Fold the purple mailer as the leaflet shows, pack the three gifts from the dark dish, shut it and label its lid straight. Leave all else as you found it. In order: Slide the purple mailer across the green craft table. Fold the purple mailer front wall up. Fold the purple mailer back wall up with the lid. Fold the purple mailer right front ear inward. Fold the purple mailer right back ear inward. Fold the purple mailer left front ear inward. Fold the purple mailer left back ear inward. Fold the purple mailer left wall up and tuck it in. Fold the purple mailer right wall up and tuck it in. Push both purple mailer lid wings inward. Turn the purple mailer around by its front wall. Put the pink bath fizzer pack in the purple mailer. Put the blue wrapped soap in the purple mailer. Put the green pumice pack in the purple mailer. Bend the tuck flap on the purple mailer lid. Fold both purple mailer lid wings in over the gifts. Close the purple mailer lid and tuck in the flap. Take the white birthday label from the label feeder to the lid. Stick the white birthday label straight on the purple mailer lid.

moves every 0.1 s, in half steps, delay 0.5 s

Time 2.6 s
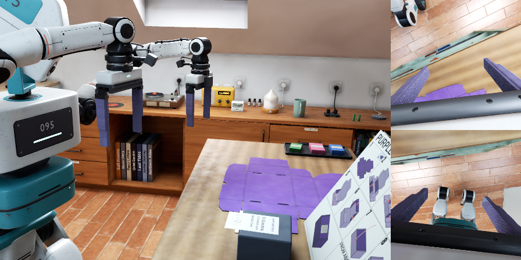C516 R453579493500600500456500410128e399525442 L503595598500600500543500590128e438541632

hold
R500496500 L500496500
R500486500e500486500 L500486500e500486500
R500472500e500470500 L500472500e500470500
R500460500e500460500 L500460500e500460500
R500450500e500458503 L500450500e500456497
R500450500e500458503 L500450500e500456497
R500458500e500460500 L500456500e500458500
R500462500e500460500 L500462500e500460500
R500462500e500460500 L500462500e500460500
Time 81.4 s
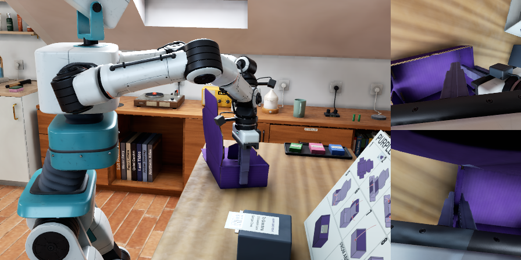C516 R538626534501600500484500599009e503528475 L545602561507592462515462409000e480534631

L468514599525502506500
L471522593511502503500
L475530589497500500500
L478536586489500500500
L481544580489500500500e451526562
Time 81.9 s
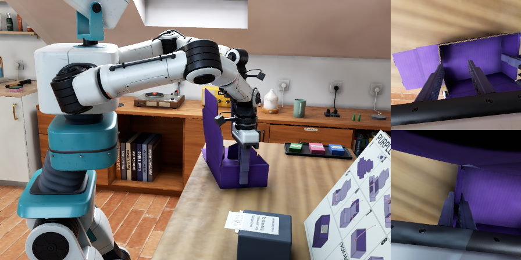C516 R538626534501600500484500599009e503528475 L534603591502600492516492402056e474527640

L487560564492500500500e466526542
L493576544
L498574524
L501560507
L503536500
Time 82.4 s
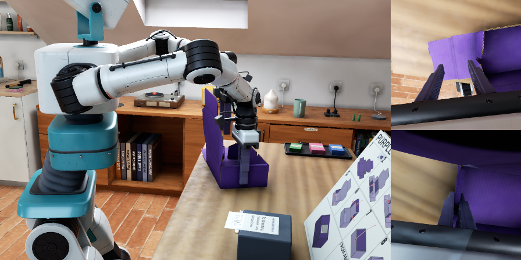C516 R538626534501600500484500599009e503527475 L527610613502600492516492402056e462531657

hold
hold
hold
hold
hold
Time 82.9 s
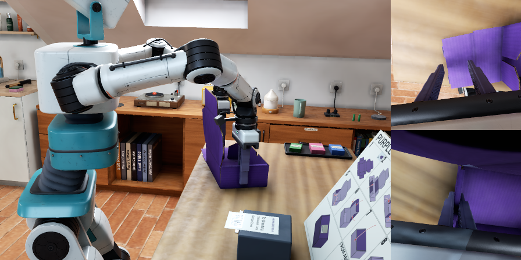C516 R538626534501600500484500599009e503527475 L525626621502599490515490402056e460538660

L506504500
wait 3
L501512499
L500518494
L500518489
L503512486
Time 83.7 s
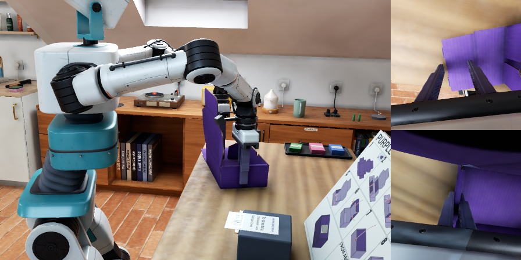C516 R538626534501600500484500599009e503527475 L526627621502599490516490402056e460538660

L506508483
L506506477
L506502480
L506496480
L506488480
L504478479
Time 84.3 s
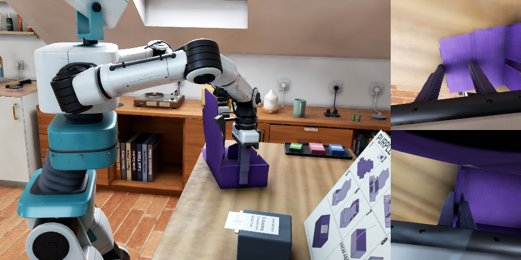C516 R538626534501600500484500599009e503527475 L525629620502600491516491402057e462539659

R499528501501500501504 L504472479
L506468475
L507466468
L507468465
L507482470
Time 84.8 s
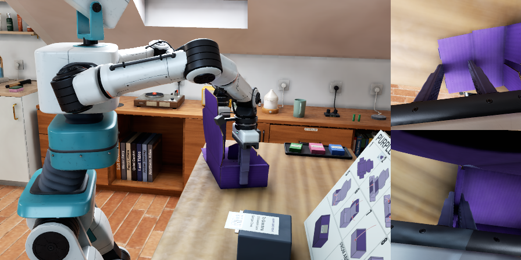C516 R538626533501600499484501599009e503527475 L525627619501600492516492402058e462538658

L504500484
L500520514
L497534540
L497548534
L500554514
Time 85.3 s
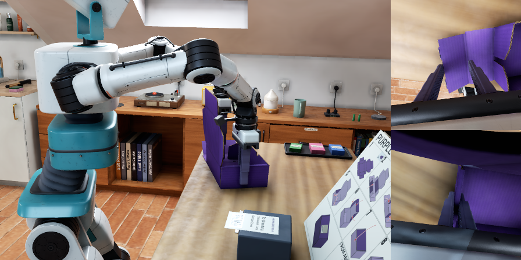C516 R538626533501600500484501599009e503527475 L526618615502600492516492402057e462534657

L504540496503500500500e513508490
L507520487506500500500
L506506483
L503500483501500501500
L503490486
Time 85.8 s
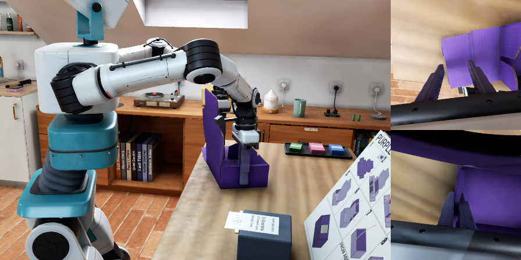C516 R538626533501600500484501599009e503527475 L525626621502599490516490402056e460539660

L504480484
L506472480
L504468476
L506470472
L506476472
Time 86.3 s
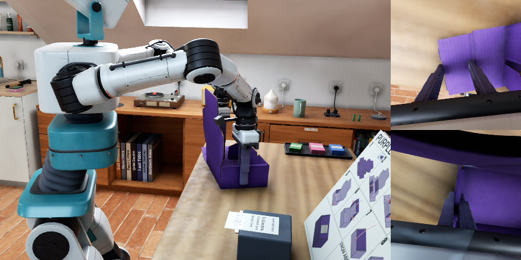C516 R538626533501600499484501599009e503527475 L525629619501600494516494401057e463538658

L506482469
L506490469497502500500
L506496469504502501500
L507498473511500503500
hold
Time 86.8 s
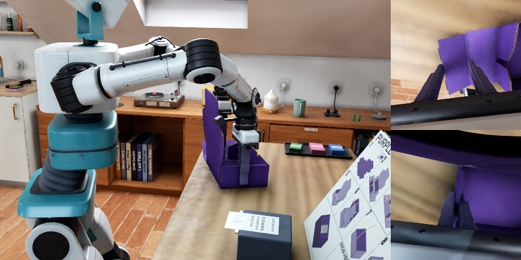C516 R538626533501600500484501599009e503527475 L526620616501600495516494401057e463534656

L504502493
hold
L503504497499500501460
L503504497500500500460
L503504497500500500460
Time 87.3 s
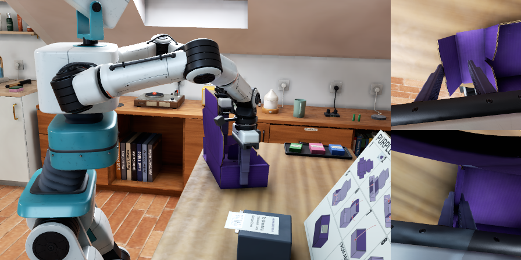C516 R538626533501600500484501599009e503527475 L527618610500600500516500401056e467532651

hold
L504502499499500501461
hold
hold
L503504500
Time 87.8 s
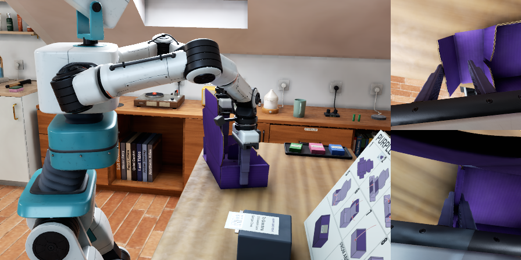C516 R538626533501600500484501599009e503527475 L527618610501600500516500401040e467532651

hold
hold
L503492500
L503472497
L504456490
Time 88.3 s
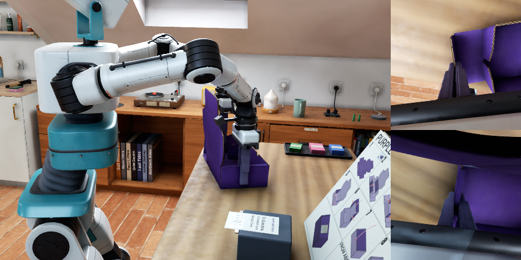C516 R538626533501600500484501599009e503527475 L527618609500600499516499401002e467532651

L504450482
L507450470
L509454460
L510460451e514472466
L510470445
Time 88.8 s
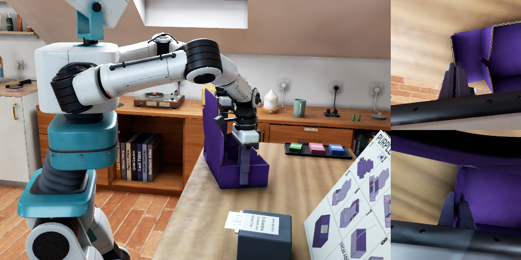C516 R538626533501600500484500599009e503527475 L527614608500600499516499401002e467530651

L507482456500502500540
L504496479497502500540
L504500493497502500540
L503502497497502500540
L503502497500502500540
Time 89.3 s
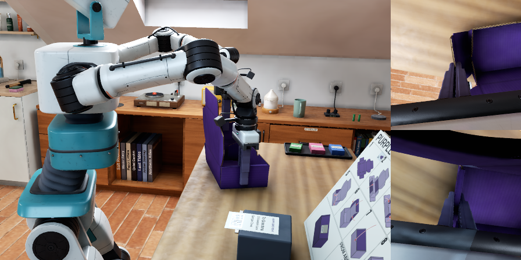C516 R538626533501600501484500599009e503527474 L529601599500600500516500401002e471523643

L504504501500500500525
hold
hold
L501502513494500500500
L498498533487500498500
